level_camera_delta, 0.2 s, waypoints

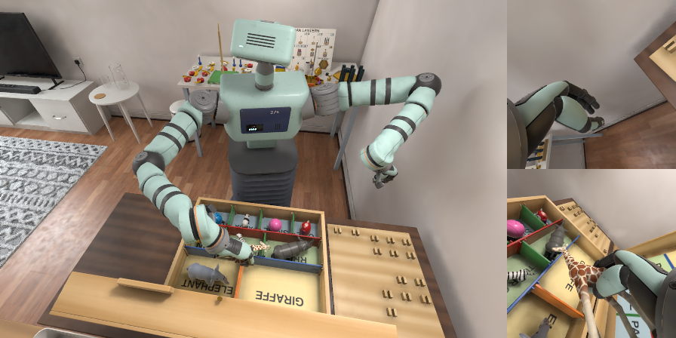R -40 640 275, 0 100 2, 97 1 -24, 0, tips 12 35 103, 19 44 104, 4 43 102. L 454 658 578, -5 97 25, -98 0 -19, 15, tips 13 -25 104, 20 -53 105, 5 -53 105. Base. Camera 818, -1 71 70, 100 1 0

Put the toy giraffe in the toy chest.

R574504462498533499501t501506498i499493497m500497499 L500500500499500500501t500500500i500498500m500500500 B500500501
